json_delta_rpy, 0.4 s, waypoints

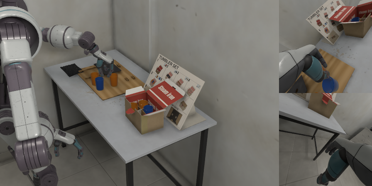R 171 -189 685, 0 1 -100, 91 -42 0, 97, tips 22 -1 153, 30 117 154, 6 117 154. L 538 259 855, -7 3 -100, -94 32 8, 5, tips 21 -40 153, 24 -76 155, 9 -55 93. Base. Camera -42 -1665 1926, 33 79 -52, 92 -40 -1

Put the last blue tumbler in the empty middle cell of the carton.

{"right": {"position": {"x": -0.3, "y": -0.2, "z": -0.3}, "index": {"index_x": 0.0, "index_y": -0.3, "index_z": 0.2}, "middle": {"middle_x": 0.0, "middle_y": 0.1, "middle_z": 0.0}}, "left": {"position": {"x": -6.7, "y": 24.7, "z": -6.7}, "rotation": {"roll": 0.1, "pitch": 1.6, "yaw": -1.0}, "thumb": {"thumb_x": 0.0, "thumb_y": -0.2, "thumb_z": 0.0}, "middle": {"middle_x": 0.0, "middle_y": -0.2, "middle_z": -0.7}}}
